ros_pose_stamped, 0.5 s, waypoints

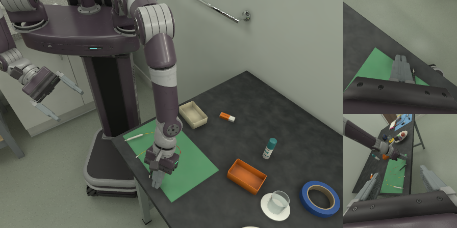R 399 43 248, 39 82 -42, 74 -55 -39, 94. L 526 316 29, 35 -15 -92, -42 -91 -1, 1. Camera 938 386 806, -68 -4 -73, -6 100 0
right_pose: {position: {x: 0.3988, y: 0.0425, z: 0.2476}, orientation: {x: -0.793, y: -0.284, z: -0.383, w: 0.380}}
right_gripper: {position: 0.0940}
left_pose: {position: {x: 0.5257, y: 0.3164, z: 0.0287}, orientation: {x: 0.957, y: -0.213, z: 0.193, w: 0.037}}
left_gripper: {position: 0.0010}

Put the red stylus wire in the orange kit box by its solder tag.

right_pose: {position: {x: 0.3981, y: 0.0422, z: 0.2480}, orientation: {x: -0.792, y: -0.284, z: -0.383, w: 0.380}}
left_pose: {position: {x: 0.5182, y: 0.3050, z: 0.1374}, orientation: {x: 0.946, y: -0.210, z: 0.245, w: 0.013}}
left_gripper: {position: 0.0000}
